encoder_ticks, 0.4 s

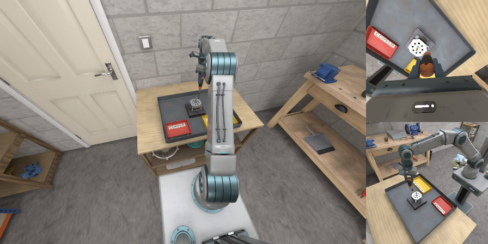R joints 13 46 0 58 0 76 119, 691 -138 268, 0 1 -100, 75 -67 -1, 31. Torso joints 553. Base. Camera -3 135 757, 60 -13 -79, -21 -98 0
2192,2569,2050,2713,2053,2913,3404,31,553,0,0,2048

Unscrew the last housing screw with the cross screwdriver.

2180,2574,2027,2728,2071,2893,3503,0,553,0,0,2048
